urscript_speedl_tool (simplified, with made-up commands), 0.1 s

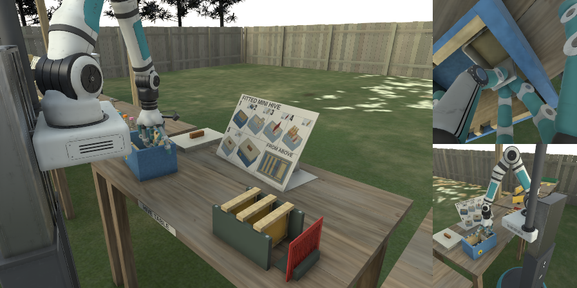R -253 409 1034, -2 100 0, -85 -1 -52, 3, tips 0 -8 146, 89 -29 145, 6 8 147, -6 8 148, -89 -29 145. Base. Camera 529, 0 37 93, 100 1 0

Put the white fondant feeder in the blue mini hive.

speedl(in_tool([-0.002, 0.009, 0.006, 0.00, 0.00, 0.00]), a=5)
rq_move(255)
set_thumb([0.000, -0.090, 0.060])
set_index([0.000, 0.000, 0.000])
set_middle([0.070, 0.080, 0.070])
set_ring([-0.040, 0.050, 0.040])
set_little([0.000, 0.000, 0.000])
set_base([0.000, 0.000, 0.00])
